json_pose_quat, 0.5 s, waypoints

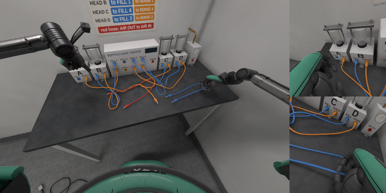R 544 -370 881, -7 22 -97, 98 21 -3, 0, tips 18 38 106, 19 53 108, 6 45 62, -10 44 55, -22 42 50. L 531 298 1048, 22 -15 -96, -58 -82 0, 14, tips 17 -27 106, 17 -67 107, 7 -44 74, -10 -40 66, -21 -39 60. Base. Head 0 47. Camera 109 0 1350, 63 0 -78, 0 -100 0
{"right": {"position": [0.544, -0.370, 0.881], "rotation": [0.098, -0.625, -0.772, -0.061], "gripper": 0.000, "thumb": [0.018, 0.038, 0.106], "index": [0.019, 0.053, 0.108], "middle": [0.006, 0.045, 0.062], "ring": [-0.010, 0.044, 0.055], "little": [-0.022, 0.042, 0.050]}, "left": {"position": [0.531, 0.298, 1.048], "rotation": [0.039, 0.944, -0.300, 0.128], "gripper": 0.014, "thumb": [0.017, -0.027, 0.106], "index": [0.017, -0.067, 0.107], "middle": [0.007, -0.044, 0.074], "ring": [-0.010, -0.040, 0.066], "little": [-0.021, -0.039, 0.060]}, "base": [0.000, 0.000, 0.000], "head": [0.001, 0.821]}

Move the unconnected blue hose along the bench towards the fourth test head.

{"right": {"position": [0.551, -0.380, 0.850], "rotation": [0.084, -0.624, -0.773, -0.074], "thumb": [0.020, 0.054, 0.096], "index": [0.023, 0.037, 0.097], "ring": [-0.010, 0.043, 0.056], "little": [-0.021, 0.041, 0.051]}, "left": {"position": [0.532, 0.298, 1.048], "middle": [0.007, -0.044, 0.075], "ring": [-0.010, -0.041, 0.066], "little": [-0.022, -0.039, 0.059]}}
